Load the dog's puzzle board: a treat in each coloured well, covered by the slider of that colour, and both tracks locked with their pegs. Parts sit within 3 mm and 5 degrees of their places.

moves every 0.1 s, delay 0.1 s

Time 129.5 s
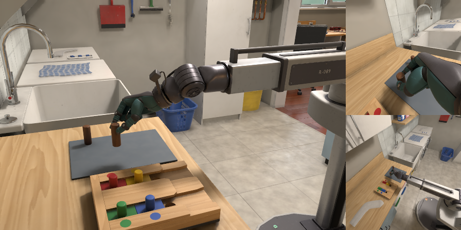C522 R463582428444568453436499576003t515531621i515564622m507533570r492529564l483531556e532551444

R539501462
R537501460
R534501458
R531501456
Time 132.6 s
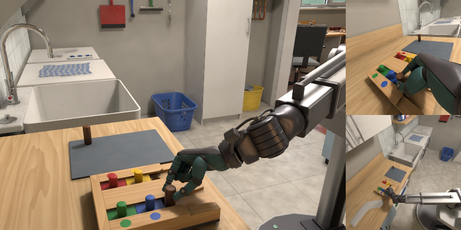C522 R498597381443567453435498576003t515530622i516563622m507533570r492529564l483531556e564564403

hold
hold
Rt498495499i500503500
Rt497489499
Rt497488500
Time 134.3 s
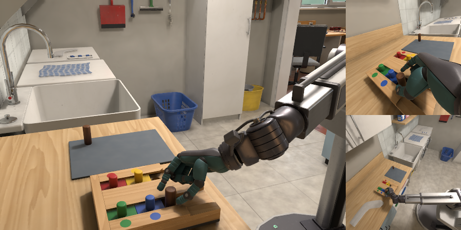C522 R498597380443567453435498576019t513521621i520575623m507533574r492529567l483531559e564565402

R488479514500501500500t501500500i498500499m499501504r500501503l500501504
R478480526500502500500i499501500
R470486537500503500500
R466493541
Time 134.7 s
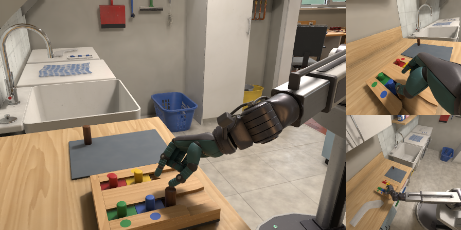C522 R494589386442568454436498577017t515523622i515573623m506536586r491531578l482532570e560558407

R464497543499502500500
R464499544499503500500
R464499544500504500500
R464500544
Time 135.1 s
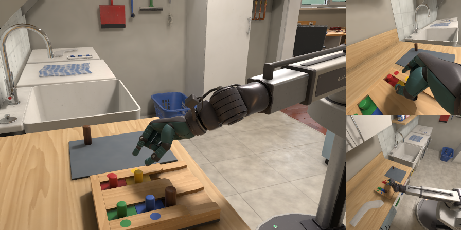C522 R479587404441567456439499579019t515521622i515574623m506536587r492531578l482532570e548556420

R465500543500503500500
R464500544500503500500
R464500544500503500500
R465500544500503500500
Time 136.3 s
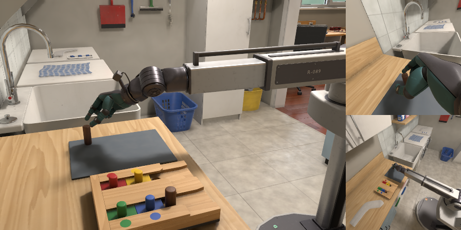C522 R434588459437568463449500586019t515521622i515574623m506536587r492531578l482532570e506557461

R494505508
hold
hold
hold
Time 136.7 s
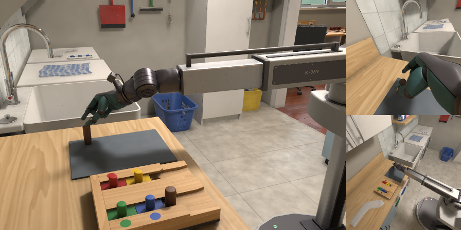C522 R431591464436568464450500587019t515521622i515574623m506536587r492531578l482532570e503559464

hold
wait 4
R500508500
R500516501
R500519501
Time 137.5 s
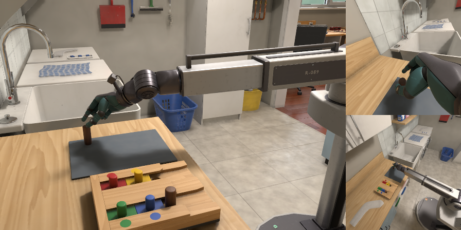C522 R431593464436568464450500587019t515521622i515574623m506536587r492531578l482532570e503560464

R500516501
R500510501
hold
hold
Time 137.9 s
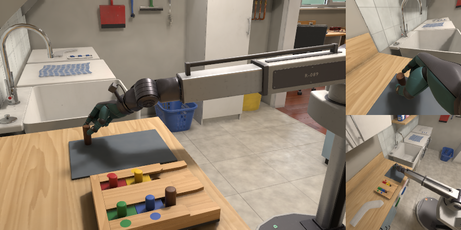C522 R431598464436568464450499587019t515521622i515574623m506536587r492531578l482532570e503565464

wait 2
Rt500503500i500492499
Rt500505500i500490499
Ri500493499
Rt500504500i500498500
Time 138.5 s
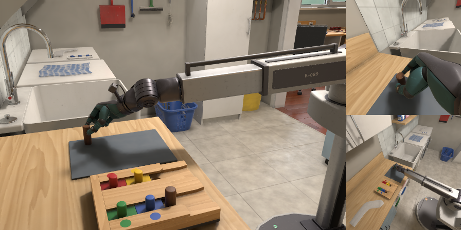C522 R431599464436568464450499587012t515525622i515567622m506536587r492531578l482532570e503566464

Rt500503500
Rt500504500
Rt500504500i500498500
Rt500504500
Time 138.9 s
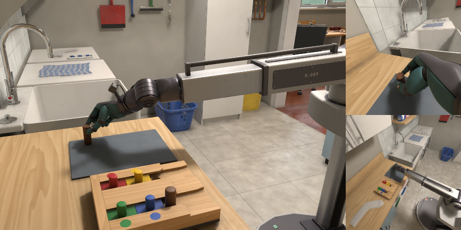C522 R431599464436568464450499587008t515528622i515566623m506536587r492531578l482532570e503566464

Rt499500500i500501500
Rt501506498i501494499m500500499r500500499l501500500
Rt501513495i502487497m501498496r500499496l501499497
Rt502517494i503482496l502499496
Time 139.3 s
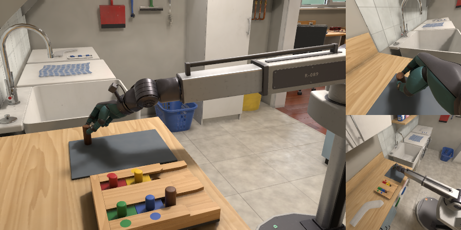C522 R431599464436568464450499587005t515530622i515565623m506536586r492531578l482532570e503566464

R499498500m501498496r500499496
R499495500m500498496r500499496l502500496
R500494500t502517494m500498496r500499496l501499496
Rm500499496r500499496l501499496
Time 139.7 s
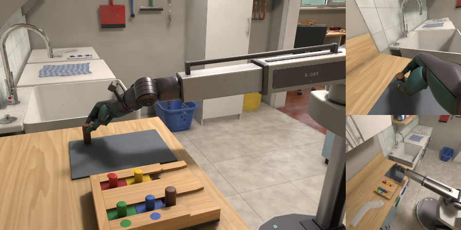C522 R431597464436568464450499587003t515531622i516564623m507533581r492530573l483531564e503565464

Rm500499496r500499496l501499496
R499499501m500499496r500499496
Rm500499496r500499496l500500498
Rm500499496r500499496
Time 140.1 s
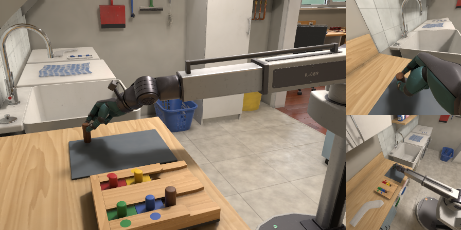C522 R431597464436568464450499587002t515531622i516564623m507532576r492529569l484530560e503564464

R500500500
Rm500500497r500500496l500501499
hold
R501495500
R502487498t503517494m500501498r500501498l501501500
R509479491
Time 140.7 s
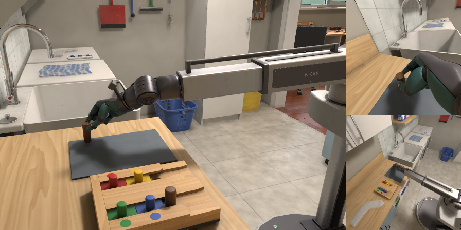C522 R431596464436568464450499587002t515531622i516564623m507531571r492528565l483531557e503563464

R519475481
R529478471
R535485466
R538492462
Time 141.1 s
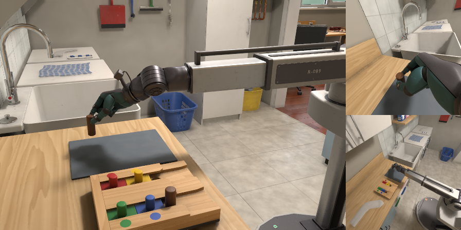C522 R438586456436568464450499587002t516531622i516564623m507532570r492529564l483531557e511555458

R538496462
R539498461
R538500462
R537500462
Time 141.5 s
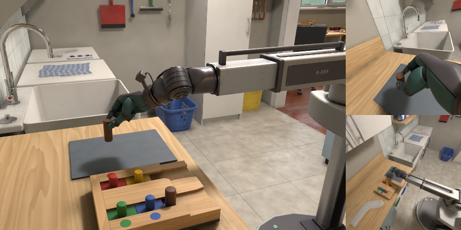C522 R455584440436568464450499587003t516531622i516564623m507532570r492529564l483531557e527553444

R538500461
R538501462
R539502462
R537503463
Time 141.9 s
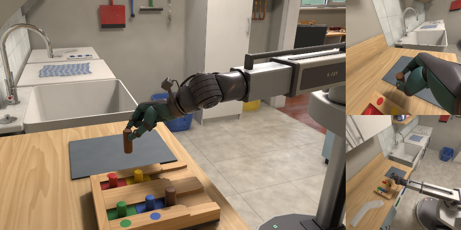C522 R472584423436568464450499587003t516531622i516564623m507532570r492529564l483531557e542553430

R535504464
R528506471
R518508482
R509507490
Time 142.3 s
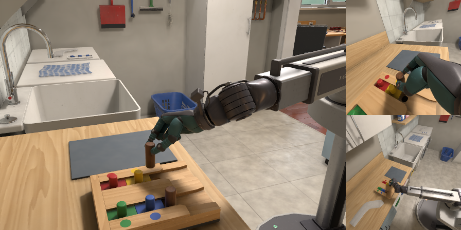C522 R487586408436568464450499587003t516531622i516564623m507532570r492529564l483531557e555555418

R503504497
hold
hold
hold
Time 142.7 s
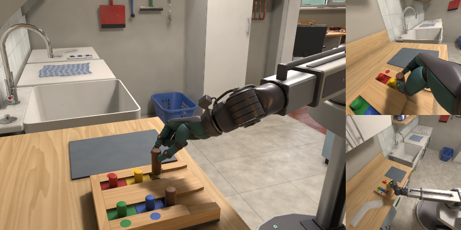C522 R490588405436568464450499587003t516531622i516564623m507532570r492529564l483531557e557556416

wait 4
R498500502
hold
R499500501
hold
hold
R499505501
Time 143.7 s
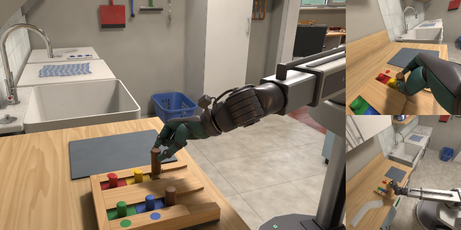C522 R490588405436568464450499587003t516531622i516564623m507532570r492529564l483531557e557556416

R500510501
R500511501
R499510501
R499510501t503518494r499500498
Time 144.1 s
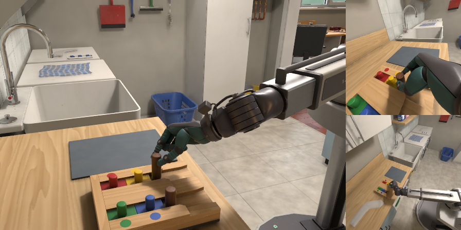C522 R490591405436568464450499587003t516531622i516564623m507532570r492529564l483531557e557559416

R499509501
hold
hold
hold
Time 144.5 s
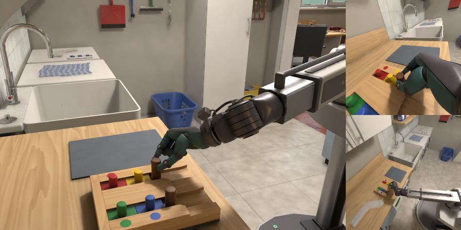C522 R490594405436568464450499587003t517531622i516564623m507532570r492529564l483531557e557562416

R499503501
R499507501
R499508501
R500507501
R500504501
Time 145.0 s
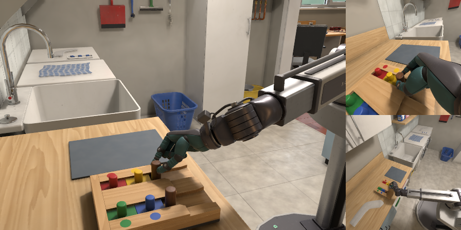C522 R490597405436568464450499587003t517531622i516564623m507532570r492529564l483531557e557563416

hold
hold
Rt498490500i499503500
Rt498489500
Rt498488500i499503500
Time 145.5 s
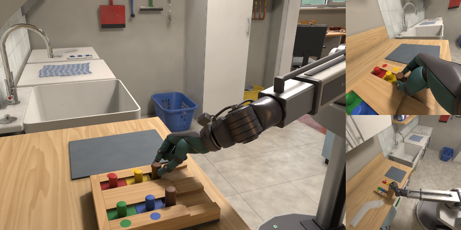C522 R490598405436568464450499587004t516530622i516564623m507532570r492529564l483531557e557564416

Rt498492500i499503500
Rt499497500i502503500
Rt500501500i502503500
Rt500502500i502503500
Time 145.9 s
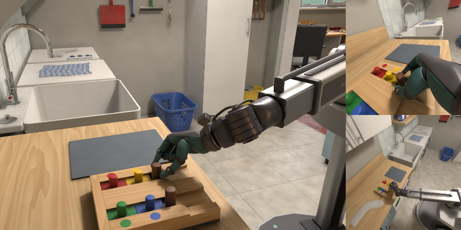C522 R490598405436568464450499587017t514518622i516568623m507532570r492529564l483531557e557564416

Ri502505500
Ri502505500
Ri503505500
hold
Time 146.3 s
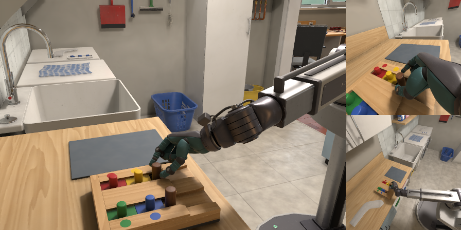C522 R490598405436568464450499587018t514520622i519573623m507532570r492529564l483531557e557564416

hold
R499491501t501496500i496504500m499504517r499502514l499501514
R499480501t501495500i496505500
R503468503i496504500
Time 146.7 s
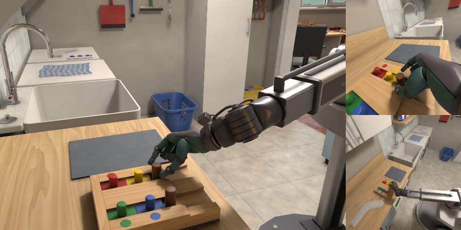C522 R490596405436568464450499587021t514519622i520576623m507533573r492529567l483531559e557563416

R508459506t500498500i497501500
R518457512
R527460517
R532465520
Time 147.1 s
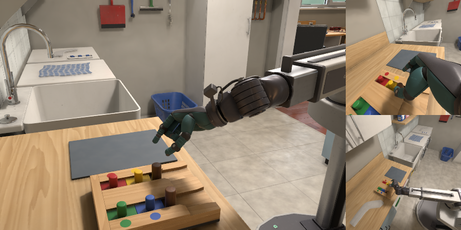C522 R493582407436568464450500587028t515515622i515580623m506536586r491531579l482532570e561550419

R531470520
R524478516
R515486511
R507493506
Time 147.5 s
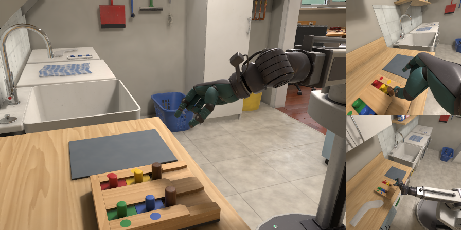C522 R507567415436568464450500587028t515515622i515580623m506536586r491531579l482532570e574539427

hold
hold
hold
hold
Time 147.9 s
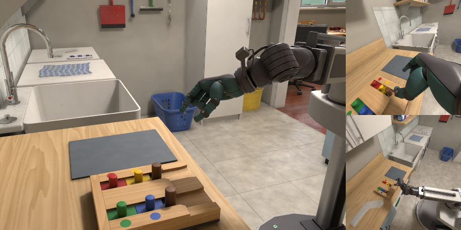C522 R509565416436568464450500587028t515515622i515580623m506536586r491531579l482532570e576538428

hold
hold
hold
hold
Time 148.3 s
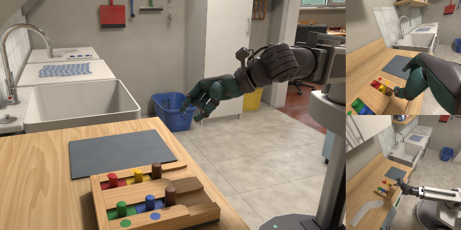C522 R509565416436568464450499587028t515515622i515580623m506536586r491531579l482532570e576538428

hold
hold
hold
hold
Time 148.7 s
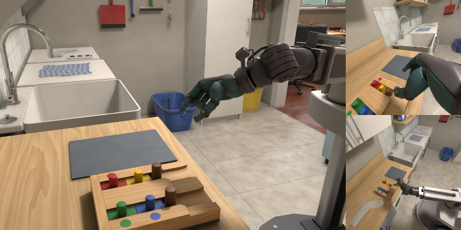C522 R509565416436568464450499587028t515515622i515580623m506536586r491531579l482532570e576538428

done
